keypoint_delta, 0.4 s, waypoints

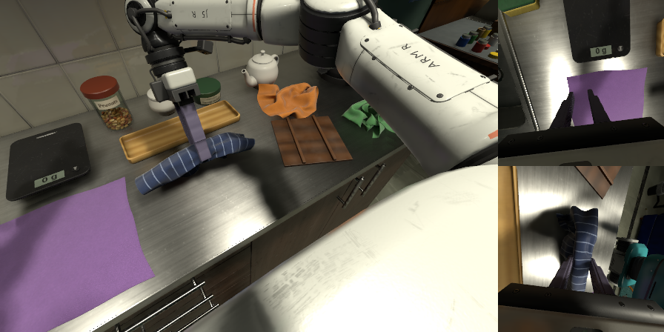R -106 358 342, 24 89 -39, 47 -45 -76, 40. L -471 346 187, 0 100 0, 85 0 53, 34. Base. Head -32 50. Camera 1347, 0 77 64, 100 0 0

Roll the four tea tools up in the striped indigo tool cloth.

R499497501509495485503493495 L500500499 B500500500 E501500
